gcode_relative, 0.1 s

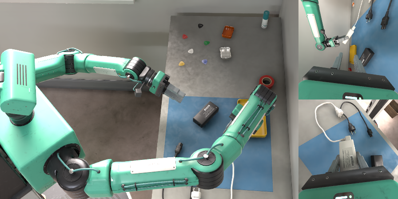R 634 -384 103, -54 9 -84, -25 93 26, 50. L 579 -150 160, 33 -90 -29, -11 27 -96, 37. Camera 11 -875 1627, 27 46 -85, 77 -63 -9

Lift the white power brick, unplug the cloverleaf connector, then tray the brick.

T1 G91 G1 X0.6 Y3.6 Z1.6 A1.1 B0.2 C-3.8 S39.7
T2 G91 G1 X-1.7 Y-7.8 Z-6.4 A0.3 B-3.2 C-0.7 S36.9
